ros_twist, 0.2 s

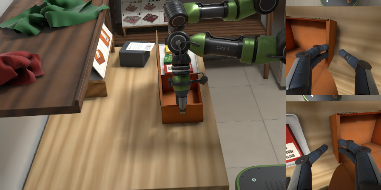R 481 -105 84, 0 28 -96, 0 96 28, 27, tips 0 -23 145, 12 21 146, -12 21 147. L 481 156 86, 0 -28 -96, 1 96 -28, 27, tips 0 23 146, 12 -21 146, -12 -20 146. Base. Camera 526 1421 912, 6 -85 -52, -100 -2 -8

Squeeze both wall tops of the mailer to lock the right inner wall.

right_twist: {linear: {x: -0.002, y: 0.000, z: 0.001}, angular: {x: 0.00, y: 0.00, z: 0.00}}
right_gripper: {position: 0.026}
right_thumb: {thumb_x: 0.000, thumb_y: 0.000, thumb_z: 0.000}
right_index: {index_x: 0.000, index_y: 0.000, index_z: 0.000}
right_middle: {middle_x: 0.000, middle_y: 0.000, middle_z: 0.000}
left_twist: {linear: {x: -0.001, y: -0.001, z: -0.037}, angular: {x: 0.00, y: 0.00, z: 0.00}}
left_gripper: {position: 0.028}
left_thumb: {thumb_x: 0.000, thumb_y: 0.000, thumb_z: 0.000}
left_index: {index_x: 0.000, index_y: 0.000, index_z: 0.000}
left_middle: {middle_x: 0.000, middle_y: -0.006, middle_z: 0.000}
cmd_vel: {linear: {x: 0.000, y: 0.000}, angular: {z: 0.00}}
